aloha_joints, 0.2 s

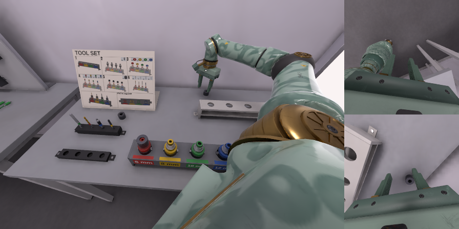R joints 112 87 -101 85 -125 110 -123, 413 -592 950, 0 1 -100, 100 -10 0, 55. L joints 151 95 -114 133 -133 146 -110, 308 399 1053, 0 0 -100, 100 -6 0, 35. Torso joints 274. Base. Head -46 46. Camera 149 -58 1310, 49 -50 -72, -72 -70 0
[2.634, 1.655, -1.986, 2.316, -2.315, 2.554, -1.925, 0.32, 1.949, 1.526, -1.761, 1.484, -2.176, 1.926, -2.141, 0.50, 0.274, 0.000, 0.000, 0.000, -0.800, 0.799]

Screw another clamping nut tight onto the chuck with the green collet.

[2.634, 1.654, -1.986, 2.316, -2.315, 2.554, -1.925, 0.32, 1.894, 1.472, -1.770, 1.270, -2.127, 1.844, -2.293, 0.50, 0.274, 0.000, 0.000, 0.000, -0.800, 0.799]
